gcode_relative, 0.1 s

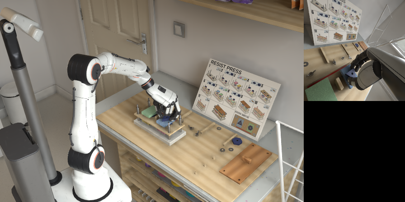R 550 128 126, 0 0 -100, 62 -79 0, 31, tips 21 38 177, 35 91 178, 9 91 177, -15 61 79, -31 60 72. Base. Camera -289 -1033 1185, 45 69 -56, 82 -58 -5

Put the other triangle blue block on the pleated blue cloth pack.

G91 G1 X0.1 Y0.0 Z7.9 A0.0 B0.0 C0.0 S40.4
M100 (thumb) 0.0 -3.2 0.0
M100 (index) -0.9 7.2 0.1
M100 (middle) 0.0 3.5 0.0
M100 (ring) -0.5 -0.8 2.0
M100 (little) -0.6 -0.9 1.9
